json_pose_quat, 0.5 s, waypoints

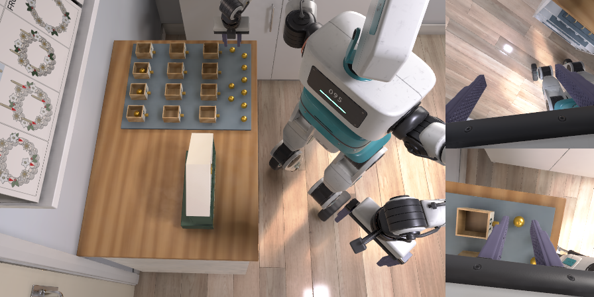R 94 -513 917, -15 -16 -98, -75 67 0, 40. L 377 315 1183, 0 0 -100, 0 -100 0, 128. Base. Camera 709 231 2126, -22 -32 -92, -77 64 -3
{"right": {"position": [0.094, -0.513, 0.917], "rotation": [0.102, 0.406, -0.907, 0.045], "gripper": 0.040}, "left": {"position": [0.377, 0.315, 1.183], "rotation": [0.000, -1.000, -0.001, 0.000], "gripper": 0.128}, "base": [0.000, 0.000, 0.000]}

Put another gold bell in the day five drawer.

{"right": {"position": [0.094, -0.514, 0.875], "rotation": [0.103, 0.406, -0.907, 0.044]}}
